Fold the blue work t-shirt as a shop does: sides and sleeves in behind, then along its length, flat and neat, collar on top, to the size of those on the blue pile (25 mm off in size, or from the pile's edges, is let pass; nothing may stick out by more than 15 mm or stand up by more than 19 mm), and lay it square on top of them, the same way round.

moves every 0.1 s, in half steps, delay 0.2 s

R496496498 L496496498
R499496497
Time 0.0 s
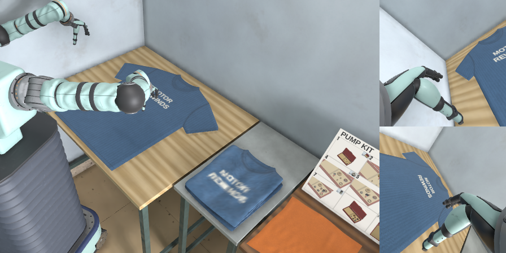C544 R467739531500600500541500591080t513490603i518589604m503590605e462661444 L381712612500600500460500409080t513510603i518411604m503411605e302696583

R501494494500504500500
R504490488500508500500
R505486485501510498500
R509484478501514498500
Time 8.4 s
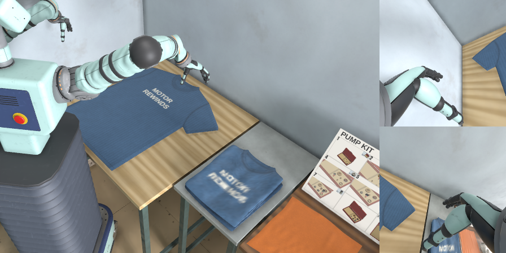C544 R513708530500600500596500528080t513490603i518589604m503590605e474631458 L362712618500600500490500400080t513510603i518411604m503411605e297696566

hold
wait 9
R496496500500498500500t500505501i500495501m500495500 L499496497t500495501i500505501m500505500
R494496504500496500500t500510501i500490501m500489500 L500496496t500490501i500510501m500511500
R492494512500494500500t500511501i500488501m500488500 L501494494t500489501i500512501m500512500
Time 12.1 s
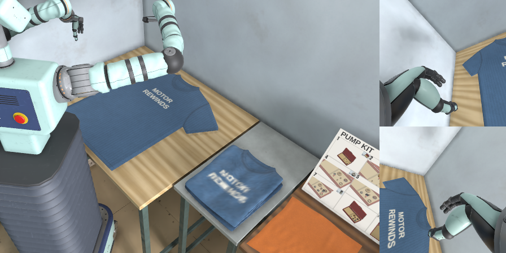C544 R480697598500600500512500599049t513508605i518571606m504570605e490666502 L384698595500600500492500400050t513492605i518429606m504430605e312683568

R481492531501484498500 L509490487
R483492525503488499500 L506490487500500500500e509482500
R487494518502490501500 L503492490e502478501
R490494511 L500494491
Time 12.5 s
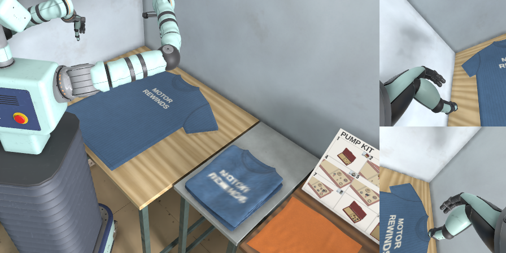C544 R476696606500600499498501600049t513508605i518571606m504570605e487670512 L387696592500600500493500400050t513492605i518429606m504430605e315680568

R493494505501496498500 L499494493
hold
L499496497
hold
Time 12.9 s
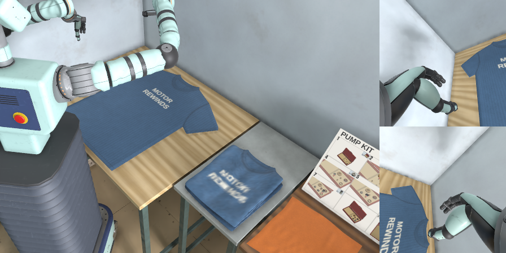C544 R475696609500600500493500600049t513508605i518571606m504570605e485671515 L388696591500600500493500400050t513492605i518429606m504430605e315676568

hold
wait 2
L495496496
L494494495
hold
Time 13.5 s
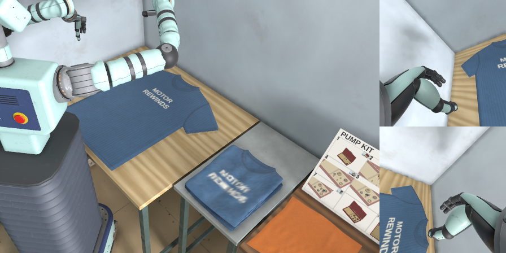C544 R475696609500600500493500600049t513508605i518571606m504570605e485671515 L388696591500600500493500400050t513492605i518429606m504430605e315676568

hold
hold
hold
R498498499 L496500498e499494502
R496502498 L496502498e496488503
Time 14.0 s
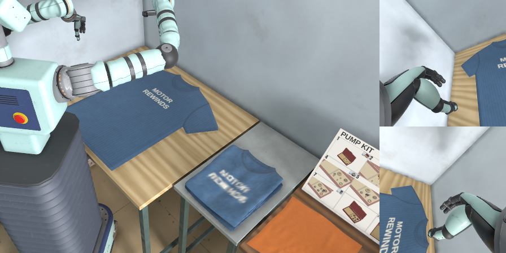C544 R475696609500600500493500600049t513508605i518571606m504570605e485671515 L388695591500600500493500400050t513492605i518429606m504430605e315676568

R496504498 L496502498e492488503
R497502496 L497502496e495490502
R497504496 L497504496e495496502
R497504496 L497504496e499498502
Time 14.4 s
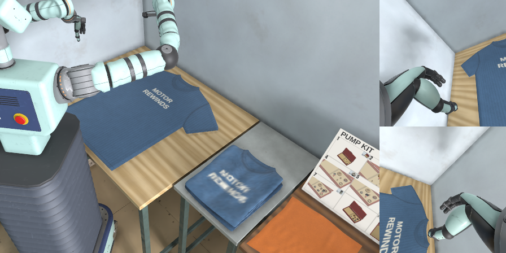C544 R475697609500600500493500600049t513508605i518571606m504570605e485672515 L388697591500600500493500400050t513492605i518429606m504430605e313673568

R497502496 L496502498e499498502
R498500499 L496502498e502498501
R498500499
hold
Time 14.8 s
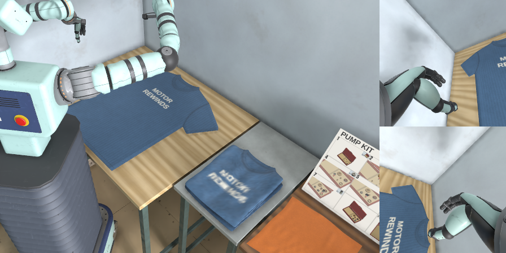C544 R475698609500600500493500600049t513508605i518571606m504570605e485674516 L387698591500600500493500400050t513492605i518429606m504430605e312672569

hold
hold
B497506508
B491516521
B488523529
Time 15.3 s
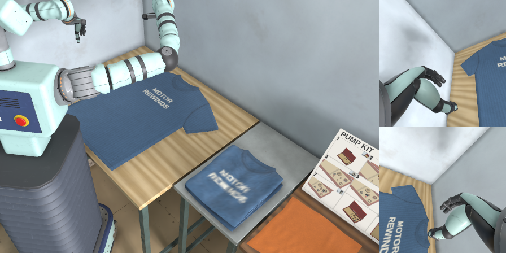C544 R474699609500600500493500600049t513508605i518571606m504570605e485674515 L387698591500600500493500400050t513492605i518429606m504430605e312672569

B489520525
B494510512
hold
R529512505
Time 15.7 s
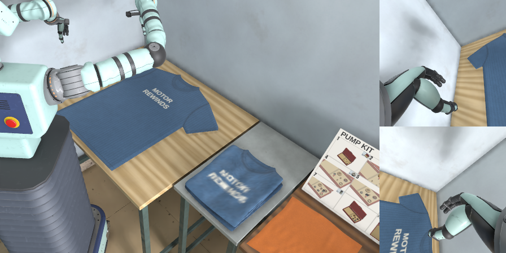C544 R453697613501600500486500599049t513508605i518571606m504570605e474674521 L367698589501600500500500400050t513492605i518429606m504430605e297672562

hold
hold
hold
hold
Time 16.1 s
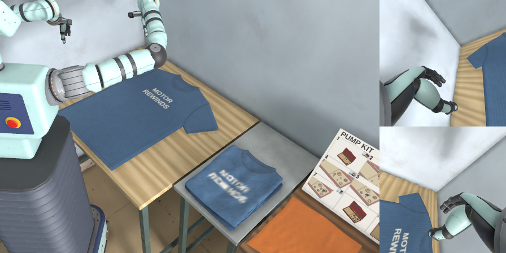C544 R458700614500600500486500599049t513508605i518571606m504570605e473674521 L372699590499600500500500400050t513492605i518429606m504430605e297672561

L490496493
hold
hold
hold
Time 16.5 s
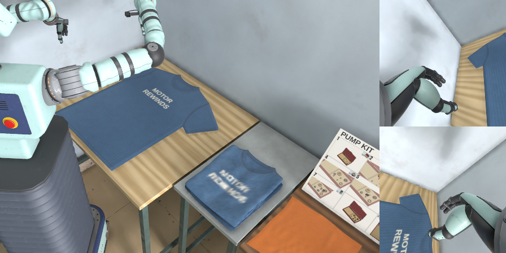C544 R455698613501600500486500599049t513508605i518571606m504570605e473674521 L369698588500600500500500400050t513492605i518429606m504430605e297672561

R496502498 L496502498e497498501
R491508496e500516504 L493510496e493492501
R493516496e499528506 L493518496e494494504
R496526498e501534507 L496526498e497504505
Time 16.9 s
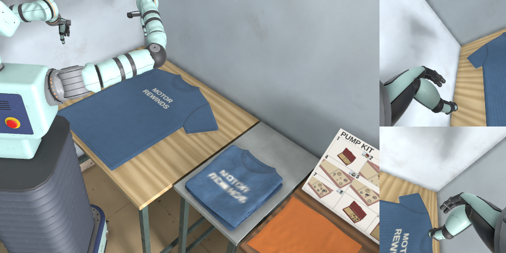C544 R456701613500600500486500599049t513508605i518571606m504570605e473675521 L370700589500600500500500400050t513492605i518429606m504430605e296671561

R500534500e501542507 L498534499e499514506
R500540500e502542505 L500538500e499514506
R499542497500500500500e503540504 L501542498498500499500e498520508
R497540496e504542506 L497540496e498526508
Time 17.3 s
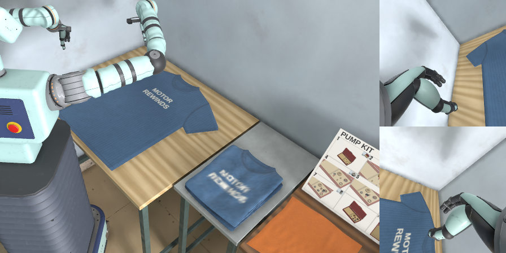C544 R456709614500600500486500599049t513508605i518571606m504570605e474684521 L370709589500600500500500400050t513492605i518429606m504430605e295673562

R495530497e503538508 L495530497e498522508
R496532498e504540506 L496534498e500524509
R499540497e504544506 L496540498e502528510
R499534497e504538506 L498534499e502524510
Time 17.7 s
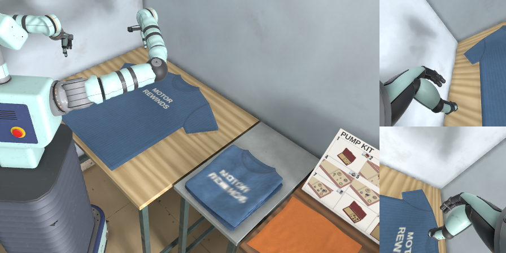C544 R456718614501600500486500599049t513508605i518571606m504570605e475693522 L370718589500600500500500400050t513492605i518429606m504430605e294678564

R499532497e503536508 L499532497e502526510
R496532498498500499500e503538508 L497532496e504528511
R496532498e503538508 L496532498e504528511
R496536498e504540506 L498536499e504530511
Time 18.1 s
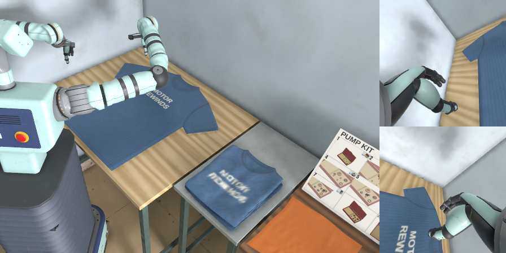C544 R456726614501600500486501599049t513508605i518571606m504570605e476699522 L370726589500600499500499400050t513492605i518429606m504430605e294682566

R498532499e505536504 L499530497e505524509
R499532497e505538504 L497534496e504526511
R499536497e504542506 L496538498e505532513
R498534499e504540506 L498534499e503530513
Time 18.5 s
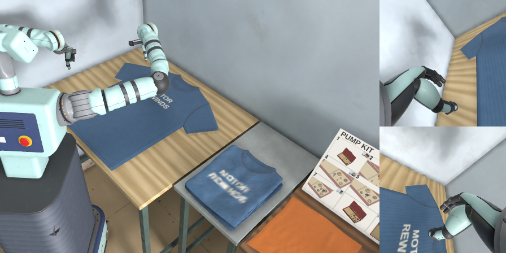C544 R456735614501600499486501599049t513508605i518571606m504570605e477707522 L370734589500600499500499400050t513492605i518429606m504430605e294687568

R497536496499500502500e505540504 L499536497e503530513
R497536496e505540504 L497536496e503530513
R499538497e504540506 L496538498e503530513
R498534499e504538506 L498536499497500501500e505530512
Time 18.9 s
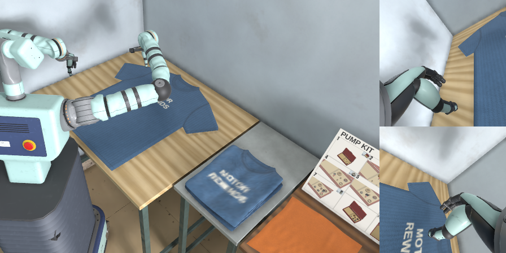C544 R456745614500600499486501599049t513508605i518571606m504570605e479717523 L370744590500600500500500400050t513492605i518429606m504430605e295695571

R498532499e504534506 L499532497e505528512
R497528496e502532505 L497528496500500500500e502526510
R498530495e502536505 L497530496e504528511
R499536497e502538505 L498536499e505532512
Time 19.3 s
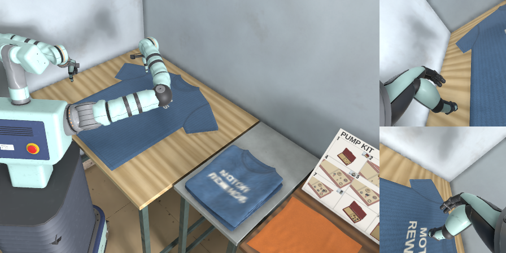C544 R456752614500600499486501599049t513508605i518571606m504570605e480722523 L370752590500600498500498400050t513492605i518429606m504430605e295699573

R498540499e502538505 L498540499e505534512
R499538497e501536503 L499540497e504532511
R500538496e500532500 L497538496e505530509
R498534495e497528501 L497534496e505528509
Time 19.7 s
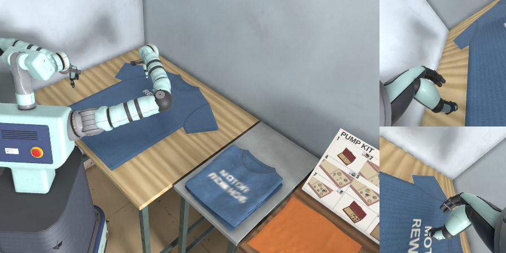C544 R456761614500600499486501599049t513508605i518571606m504570605e480729522 L370761590500600499500499400050t513492605i518429606m504430605e296705575

R498530495e496520500 L498532495e505524504
R498524495503500499500e490514497 L498526495502500501500e505522503
R498516495e487508496 L498518495e502522501
R498508495e487502498 L497508496e502510496
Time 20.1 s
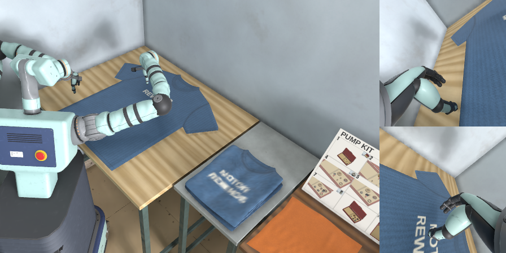C544 R456769614500600499486501599049t513508605i518571606m504570605e480733521 L370769589500600499500499400050t513492605i518429606m504430605e297710576

R498498495e495500502 L497500496503500499500e502496492
R499494493 L498496495e502494496
R502500496500500500500 L500500500500500500500
L499500502
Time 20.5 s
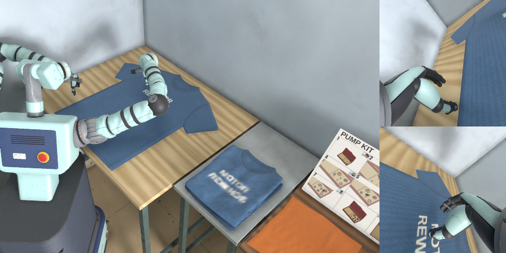C544 R455770613501600500486500599049t513508605i518571606m504570605e477732519 L370770589500600500500500400050t513492605i518429606m504430605e297711575

hold
hold
hold
R500500504
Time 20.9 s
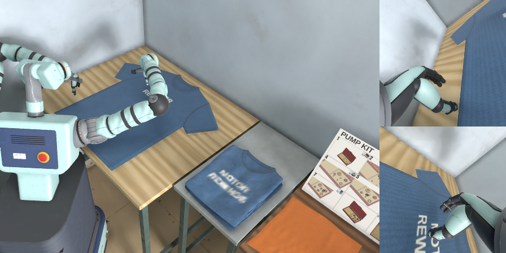C544 R456771614501600500486500599049t513508605i518571606m504570605e477732519 L370770589500600500500500400050t513492605i518429606m504430605e297711575

R504500515500498500500
R509500527 L498500499
R515500538500498500500
R519502552500496500500
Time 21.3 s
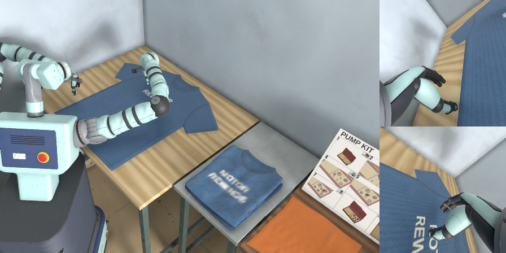C544 R456771616501600500485500599049t513508605i518571606m504570605e478736521 L370770589500600500500500400050t513492605i518429606m504430605e297712575

R520504563500494500500
R520506568501494498500
R521508571501494498500
R522510569501494498500
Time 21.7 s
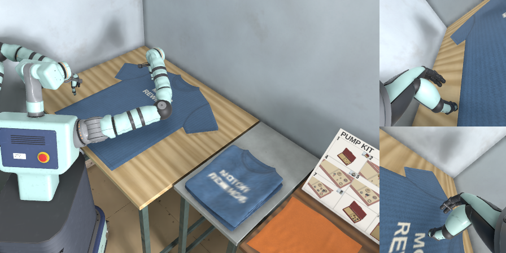C544 R462772631499600500481500598049t513508605i518571606m504570605e478757542 L370771589500600500500500400050t513492605i518429606m504430605e297711575

R523512567502494496500
R523514562504494497500
R522518555503494499500
R519524547501494498500
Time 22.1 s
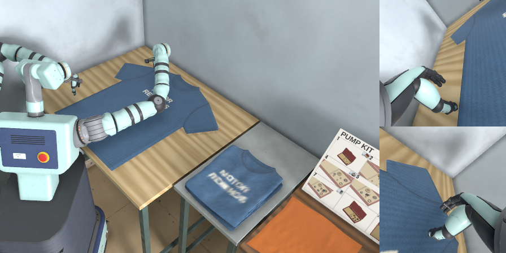C544 R467775645499600499477501597049t513508605i518571606m504570605e472761555 L370771589500600500500500400050t513492605i518429606m504430605e297711575

R516530539502496496500
R513534529502498496500
R508534520502498496500
R505524512
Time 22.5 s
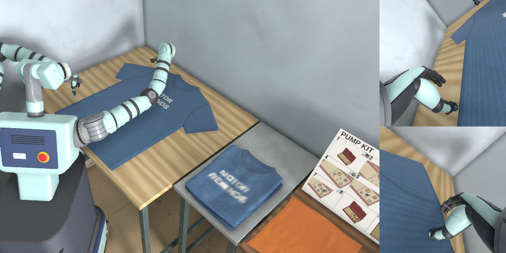C544 R471782655499600499473501596049t513508605i518571606m504570605e462762567 L370771589500600500500500400050t513492605i518429606m504430605e297711575

R504512506503498499500
R500504500
R497498496
hold
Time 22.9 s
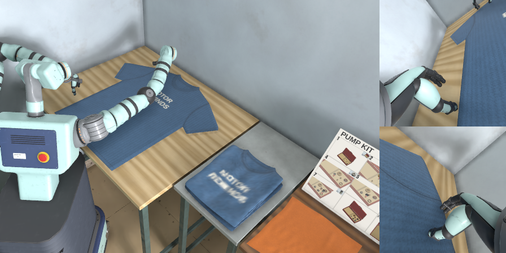C544 R473787658500600500471500596049t513508605i518571606m504570605e458762570 L370771589500600500500500400050t513492605i518429606m504430605e297711575

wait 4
R498496495
hold
hold
hold
R495498496
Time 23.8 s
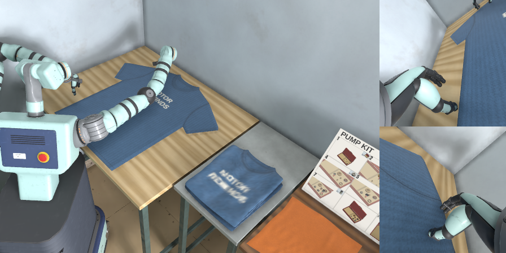C544 R473787658500600500471500596049t513508605i518571606m504570605e459763570 L370771589500600500500500400050t513492605i518429606m504430605e297711575

R495502496
R498504495
R498506495
R495504496
R495504496
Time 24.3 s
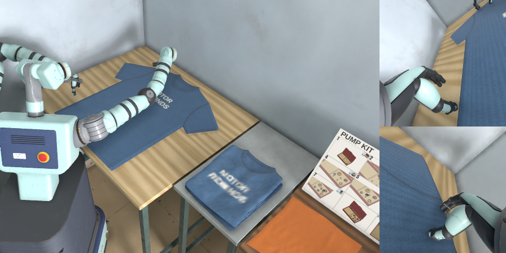C544 R473789658500600500471500596049t513508605i518571606m504570605e459763570 L370771589500600500500500400050t513492605i518429606m504430605e297711575

R497504496
R497506496
R497506496
R497496496
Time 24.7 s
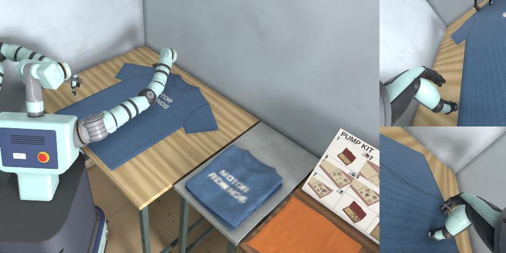C544 R473790658500600500471500596049t513508605i518571606m504570605e459764569 L370771589500600500500500400050t513492605i518429606m504430605e297711575

R497496496
hold
hold
hold
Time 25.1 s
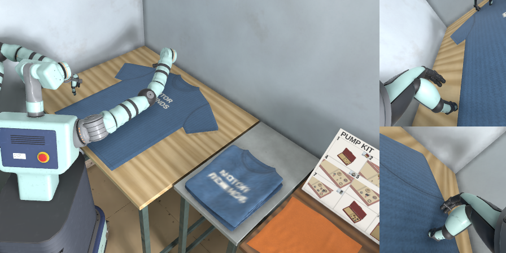C544 R473790658500600500471500596050t513508605i518571605m504570605e459765570 L370771589500600500500500400050t513492605i518429606m504430605e297712575

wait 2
R497498496
R497500496m500501500
hold
R498500495
R497502496i500499499
Rt500501500i500498500m500499501
Rt500507500i500496500m500498500
Rt501515499i500491500m500495500
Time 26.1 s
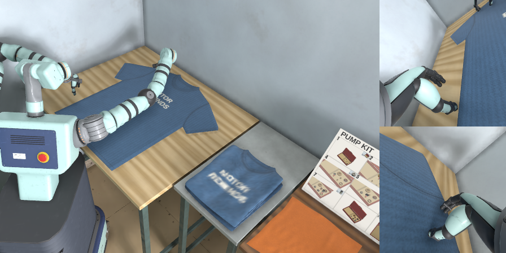C544 R473790658500600500471500596050t513508605i518571605m504571605e459765569 L370771589500600500500500400050t513492605i518429606m504430605e297712575

Rt501520497i500488499m500493499
Rt501518497i500489499m500493499
Rt500511498m500494499
Rt500504500m500495500
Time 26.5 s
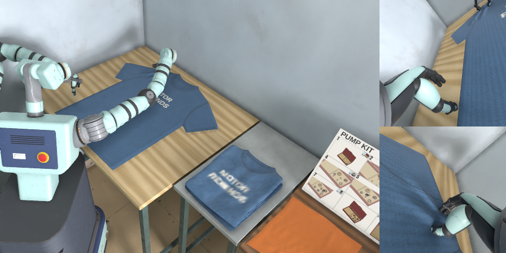C544 R473790658500600500471500596030t513521604i518562605m504565605e459765570 L370771589500600500500500400050t513492605i518429606m504430605e297712575

Rt500498501i500499500m500498501
Rt500491502i500504501m500502501
Rt499487502i500507501m500505501
Rt499487501i500507501m500505501
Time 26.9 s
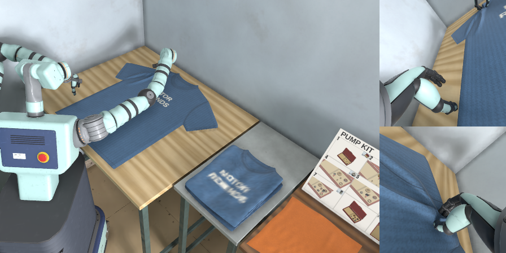C544 R473790658500600500471500596021t513526603i518558605m504560605e459765569 L370771589500600500500500400050t513492605i518429606m504430605e297712575

Rt499488501i500507501m500505501
Rt500490500i500505500
Ri500504500m500503500
Rt500497500i500501500m500501500
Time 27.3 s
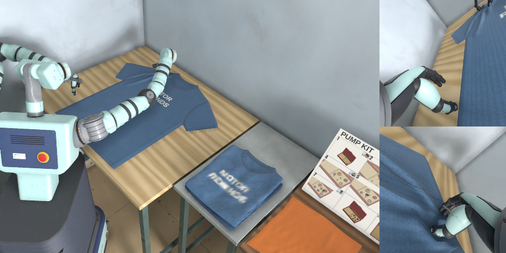C544 R473790658500600500471500596039t512513604i518565606m504565605e459765569 L370771589500600500500500400050t513492605i518429606m504430605e297712575

R497504496t500505500i500498500m500499500
Rt501514499i500492499m500496500
Rt502524496i500486498m500493499
R499502497t503530491i500481495m500491497
Rt502523492m500491498
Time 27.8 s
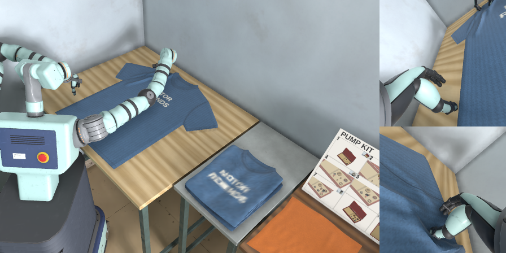C544 R473790658500600500471500596037t512514604i518564605m504564605e459765569 L370771589500600500500500400050t513492605i518429606m504430605e297712575

R497500496t501510496i500492498
R496498494t500500501i500498500m500499501
Rt499492504i500503502m500502502
R497500496t498485504i500506502m500504502
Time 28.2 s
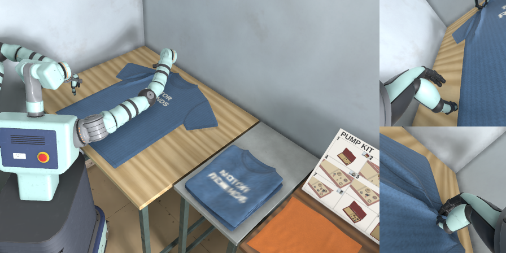C544 R473791658500600500471500596003t514536599i518551603m504554603e459765569 L370771589500600500500500400050t513492605i518429606m504430605e297712575

R497502496t499485504i500507502m500504502
Rt499486503i500508502m500504502
Ri500505502m500502502
hold
